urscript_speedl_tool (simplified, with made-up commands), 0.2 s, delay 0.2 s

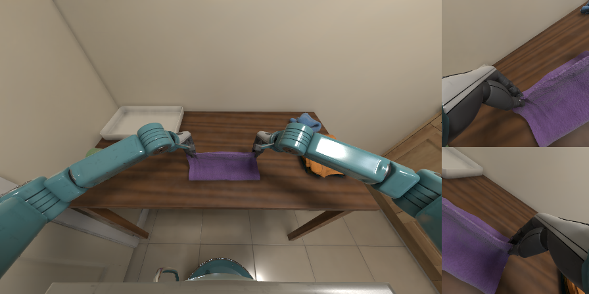R 139 462 376, -21 98 1, 0 -1 100, 0, tips 11 38 125, 22 48 125, 6 53 126. L -117 463 376, 21 98 1, 0 1 -100, 0, tips 16 -37 126, 22 -52 126, 6 -48 125. Base. Head 0 49. Camera 1353, 0 75 66, 100 0 0

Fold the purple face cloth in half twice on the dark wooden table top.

right: speedl(in_tool([-0.010, 0.034, 0.029, 0.52, 0.00, 0.11]), a=5)
right: rq_move(255)
right: set_thumb([0.000, 0.000, 0.000])
right: set_index([0.000, 0.000, 0.000])
right: set_middle([0.000, 0.000, 0.000])
left: speedl(in_tool([-0.007, -0.034, 0.030, -0.52, 0.00, -0.11]), a=5)
left: rq_move(255)
left: set_thumb([0.000, 0.000, 0.000])
left: set_index([0.000, 0.000, 0.000])
left: set_middle([0.000, 0.000, 0.000])
set_base([0.000, 0.000, 0.00])
set_head([0.00, 0.00])
